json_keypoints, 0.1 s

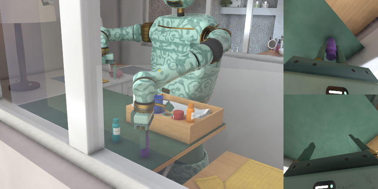R 404 -209 150, 0 0 -100, -82 57 0, 110. L 597 352 54, -1 -1 -100, 79 62 -1, 29. Base. Camera 1199 1058 517, -61 -73 -30, -77 64 1
{"right": {"points": [404.0, -208.9, 270.2, 457.3, -245.3, 150.0, 350.3, -171.8, 150.4]}, "left": {"points": [598.4, 353.2, 173.6, 616.4, 367.6, 53.3, 577.7, 337.3, 53.9]}, "base": [0.0, 0.0, 0.000]}

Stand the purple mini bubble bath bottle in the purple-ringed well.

{"right": {"points": [404.3, -208.8, 270.1, 457.5, -245.3, 149.9, 350.5, -171.8, 150.4]}, "left": {"points": [598.9, 353.1, 174.0, 615.8, 366.7, 53.7, 579.3, 338.2, 54.3]}, "base": [0.1, 0.0, 0.000]}
